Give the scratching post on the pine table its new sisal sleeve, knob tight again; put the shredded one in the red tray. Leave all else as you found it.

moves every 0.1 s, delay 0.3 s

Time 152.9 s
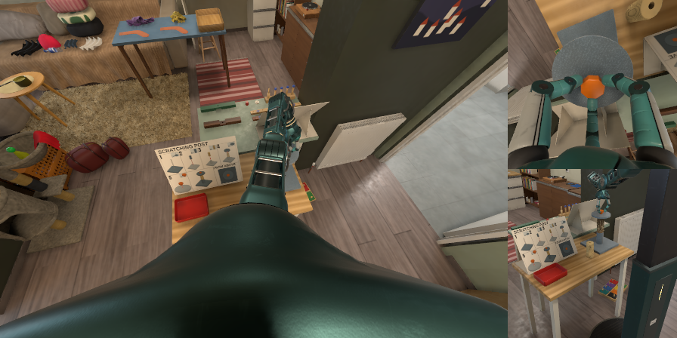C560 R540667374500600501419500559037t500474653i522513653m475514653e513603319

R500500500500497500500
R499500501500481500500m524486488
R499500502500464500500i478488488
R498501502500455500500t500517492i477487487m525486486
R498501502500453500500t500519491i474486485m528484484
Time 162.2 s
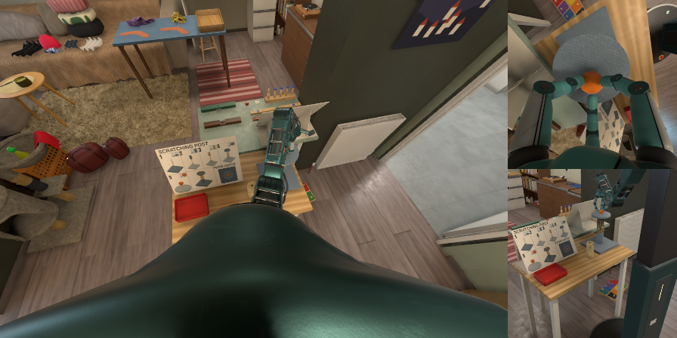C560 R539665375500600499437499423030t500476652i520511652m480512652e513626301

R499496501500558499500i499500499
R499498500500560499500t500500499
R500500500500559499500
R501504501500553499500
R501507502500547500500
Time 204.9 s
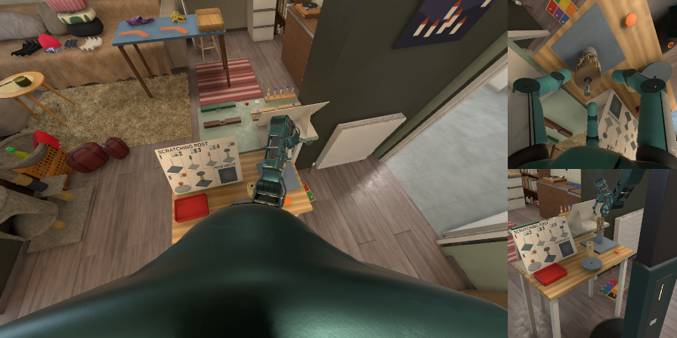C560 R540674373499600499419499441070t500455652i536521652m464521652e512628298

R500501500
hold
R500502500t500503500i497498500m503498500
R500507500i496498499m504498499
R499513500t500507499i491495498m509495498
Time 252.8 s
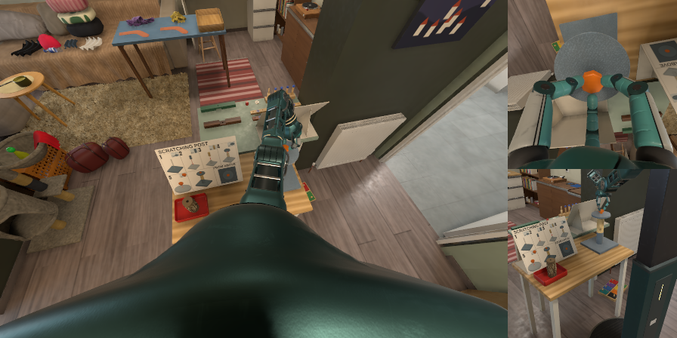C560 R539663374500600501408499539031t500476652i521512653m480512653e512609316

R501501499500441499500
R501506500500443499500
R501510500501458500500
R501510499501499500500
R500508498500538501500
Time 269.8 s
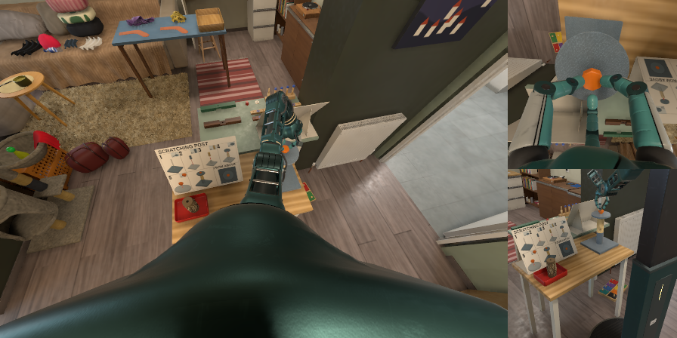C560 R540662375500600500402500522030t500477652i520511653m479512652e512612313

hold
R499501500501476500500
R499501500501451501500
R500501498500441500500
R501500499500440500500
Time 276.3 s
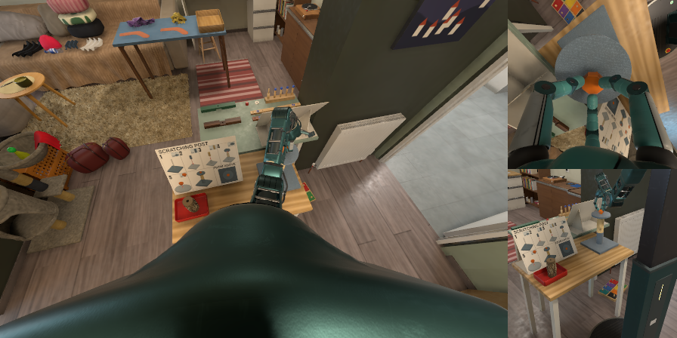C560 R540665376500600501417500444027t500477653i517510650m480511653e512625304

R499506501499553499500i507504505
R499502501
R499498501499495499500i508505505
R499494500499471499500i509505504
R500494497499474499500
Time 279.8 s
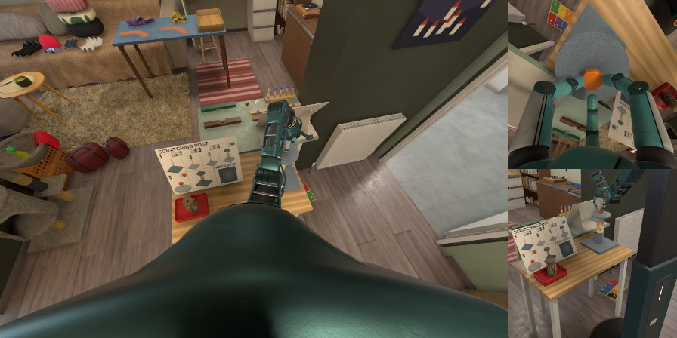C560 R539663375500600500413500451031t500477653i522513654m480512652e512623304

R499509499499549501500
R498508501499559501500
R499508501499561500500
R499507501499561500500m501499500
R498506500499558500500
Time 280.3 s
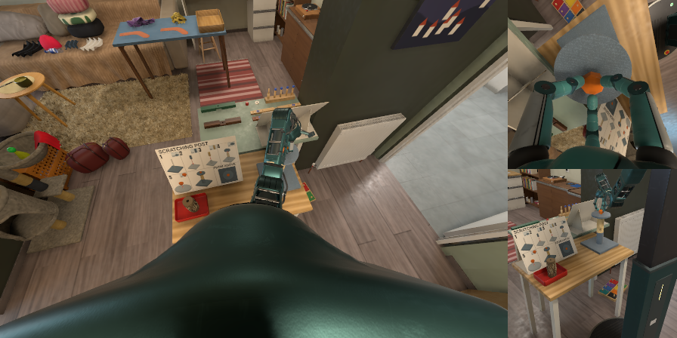C560 R540665376499600501419500442031t500477653i520512652m479512652e512625303

R498504501499553499500
R499501502498536499500i497498500
R499496500498502500500i496497499m503498499
R499491498499475500500t500504499i494497499
R499490497500472499500i494496498m501500500
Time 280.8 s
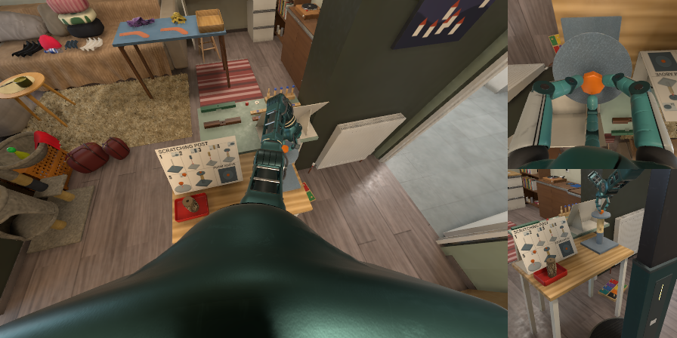C560 R540666376500600502409499541035t500474653i523513653m478512653e512608318

R500494497500485499500i497498499m499500500
Ri501500500
R501501501t500499500
hold
hold
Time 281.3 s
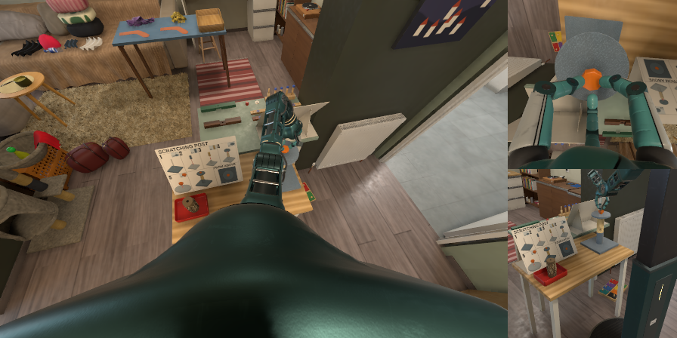C560 R539663375500600500402500521027t500477652i518511652m481511652e512612314

R500500499500479500500t500495500i505503500m495503500
R500500499500458500500t500490500i509505500m491505500
R500500498500451500500
R500500499500450500500
R501505500500450500500
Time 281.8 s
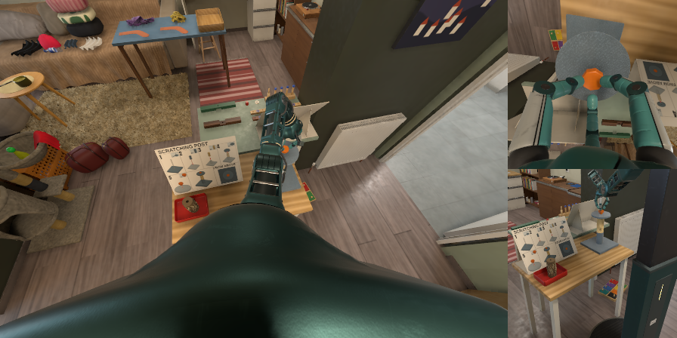C560 R539663375500600500400499510031t500476652i520512653m479512652e511614312

R501510500501453500500
R501513500501470500500
R500513499
R499508499
hold
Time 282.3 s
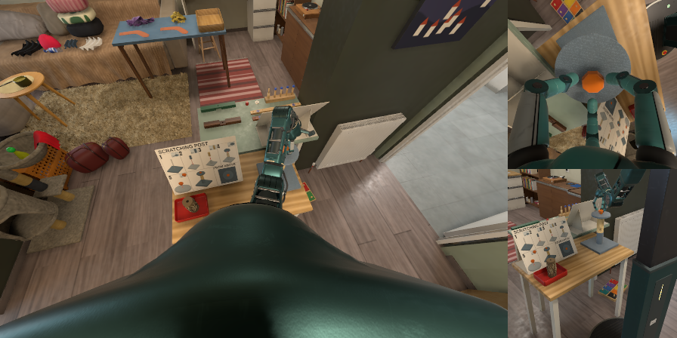C560 R540665375500600500431500427049t500467653i528516653m471517652e513626300

R500501500
hold
Rt500503500i497498500m502499500
Rt500505500i495497500m504498500
Rt500505500
Rt500505500i495497500m504498500
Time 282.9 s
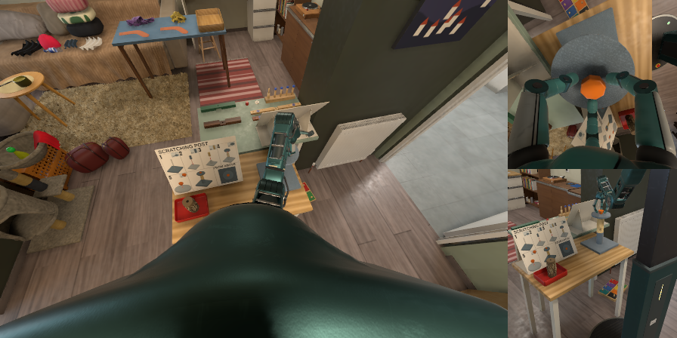C560 R540668374500600500439500421050t500467653i528516653m471517652e513628298

Rt500505500i495497500m504498500
Rt500505500i499500500m504498500
Rt500500499m504498500
Rt500505498i493496497m505497498
Rt500512495i483490492m513492494
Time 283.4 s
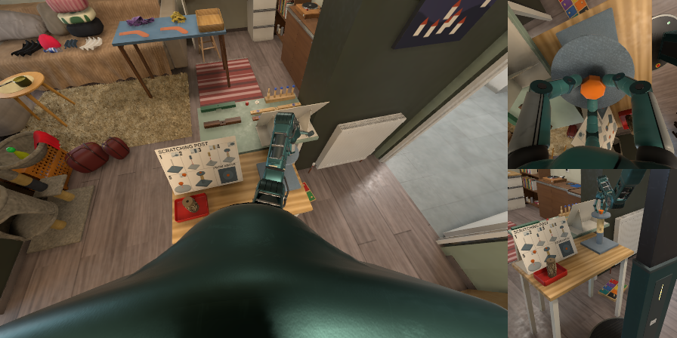C560 R540668374500600500439500421038t500473653i523513653m476514652e513628299

Rt500516494i479488490m517490491
R500500500500501500500i481489491m516491492
R500499500500510500500
R500499500500520500500
R500499500500525500500t500516493i479488489m518490490
R500499500500526500500t500518492i477486487m521488489
R499499501500526500500t500519491i476486486m524486486
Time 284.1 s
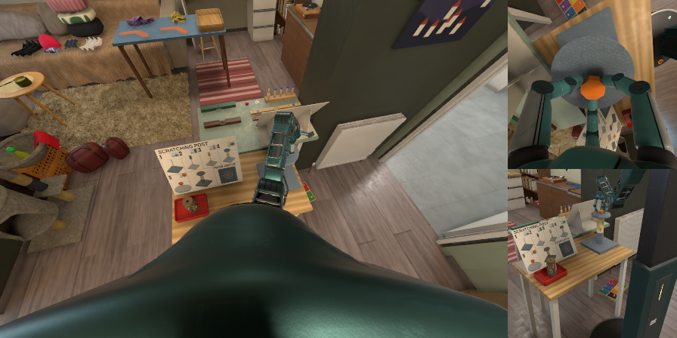C560 R540669374500600500431500427034t500474652i522513652m478513652e513627299

R499499501500526500500
R499499501500527500500t500518492
R499499502500527499500m524486487
R499499502500527499500
R499499502500525500500
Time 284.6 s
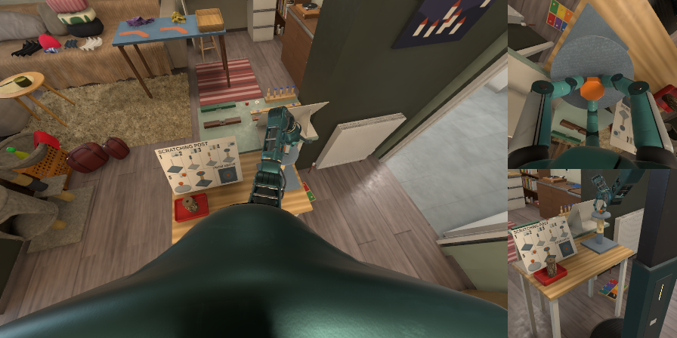C560 R540669374499600500406499466033t500476652i521512652m477513652e511623304

R499499503500517500500
Ri478488488
hold
hold
R500501501500500500500
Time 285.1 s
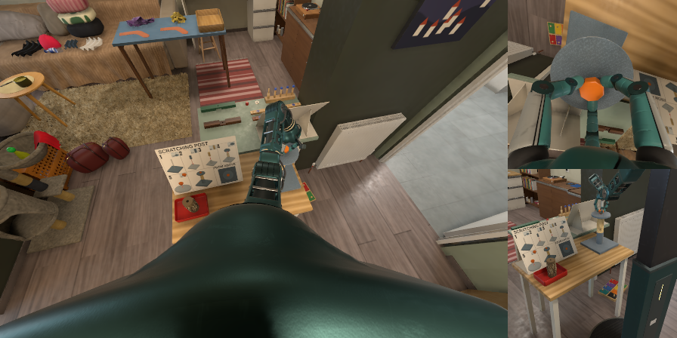C560 R540669374500600500400500501033t500476652i520512652m476514652e511618310

Ri477488487
Ri477489488
Ri477489488
R500500501500500500500i477489488
Ri477489488
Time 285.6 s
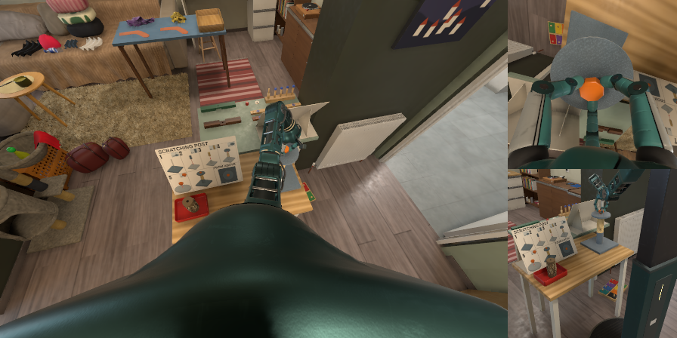C560 R540669374500600500400500499033t500476652i520511652m476514652e511618309

Ri477489488
Ri477490488m525485486
Rt500512495i483493492m519489491
R500499502500504500500t500504499i495498498m506497498
R500499503500505501500t500499500i501500500m499500500
R499499504t500499500i501501500
R499497503t500498500i501500500m499501500
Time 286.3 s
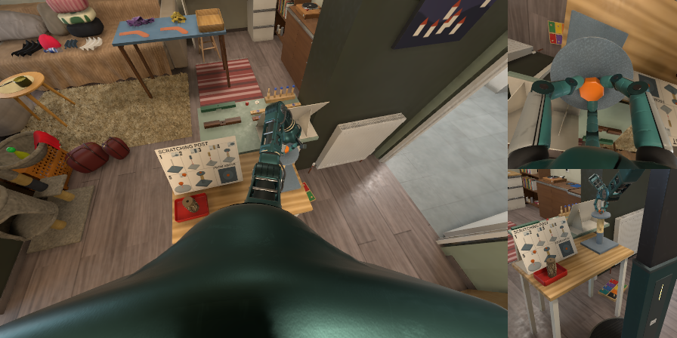C560 R540669374500600500400500498033t500476652i520511652m476514652e511618309

R499489502t500498500i500500499m498501500
R499480500t500493500i505503499m495503500
R498477496500499500500t500488500i511507499m490506500
R497478488500495500500t500483500i516509500m486508500
R495479475500489500500t500482500i517510500m484509500
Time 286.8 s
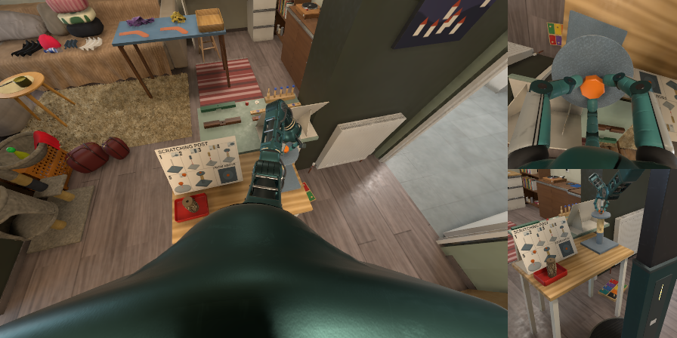C560 R540667374500600500400500502040t500473652i524514653m474515652e511617310

R492480464500483500500m490506500
R490482458499479500500
R489484456499478500500
R489487458499480500500
R490491463499483500500
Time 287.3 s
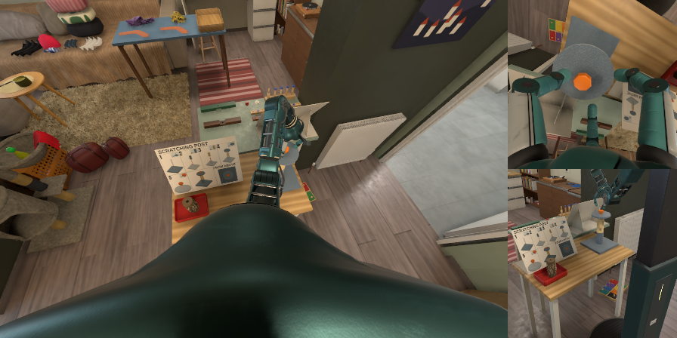C560 R537655365500600501401500487080t500452652i542524652m457525653e510624303

R493496473499489500500
R496500483499494501500
R498501492
hold
hold
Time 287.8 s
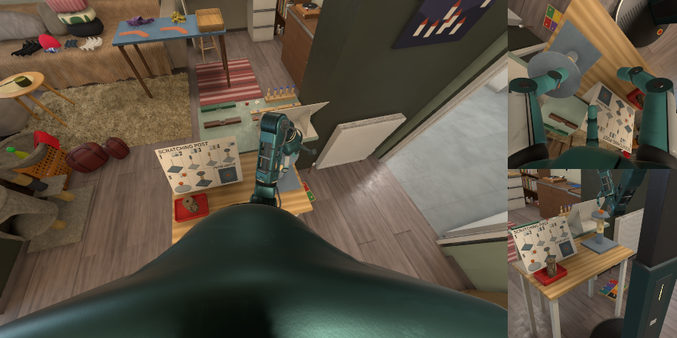C560 R532648345501600501410501456085t500450652i544525652m456525652e507635289

hold
hold
hold
hold
hold
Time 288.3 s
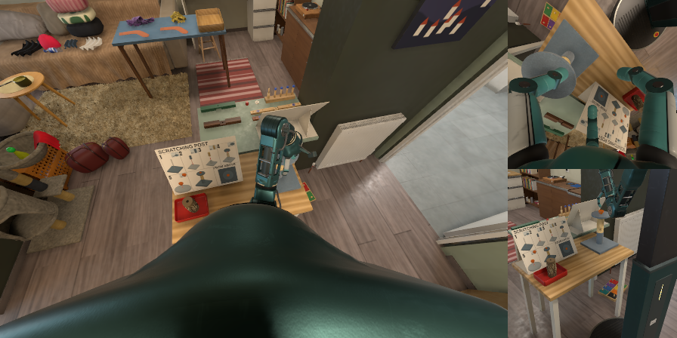C560 R531649343500600500411500454085t500450652i544525652m456525652e507636287

hold
hold
hold
hold
hold
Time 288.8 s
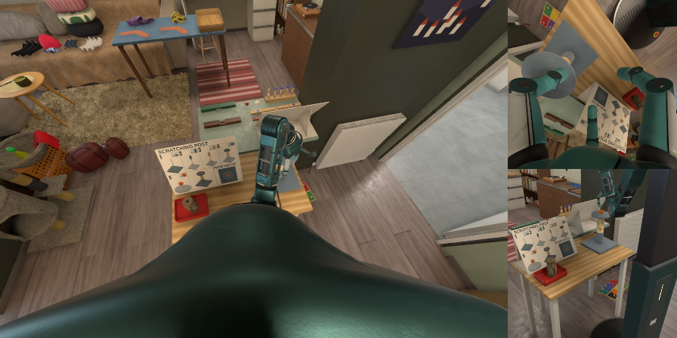C560 R531649343500600500411500454085t500450652i544525652m456525652e507636287

hold
hold
hold
hold
hold
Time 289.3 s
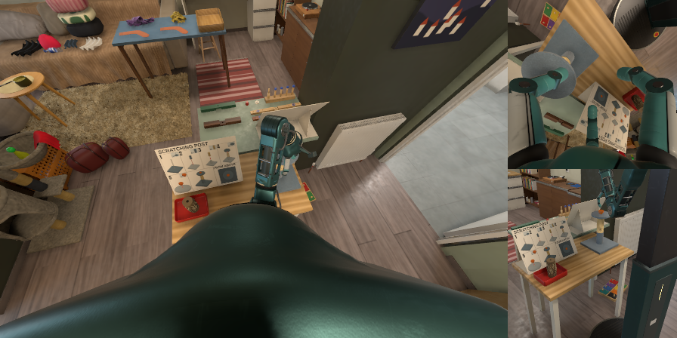C560 R531649343500600500411500454085t500450652i544525652m456525652e507636287

done
